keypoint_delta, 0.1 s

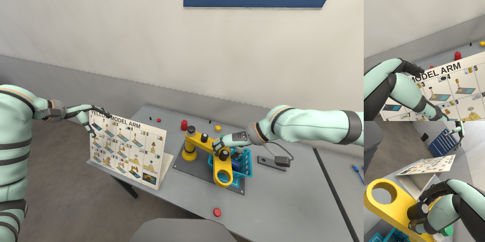R 150 379 223, -3 100 2, -96 -3 28, 41, tips 13 13 104, 20 66 105, 5 66 105. L -297 322 313, 42 91 -5, -11 0 -99, 81, tips 13 10 103, 18 -89 104, 3 -90 105. Base. Head 2 40. Camera 631, 0 70 72, 100 0 0

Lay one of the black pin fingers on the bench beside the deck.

R500471508505500498495500501t500497500i500502500m501502500 L500500500i500500500
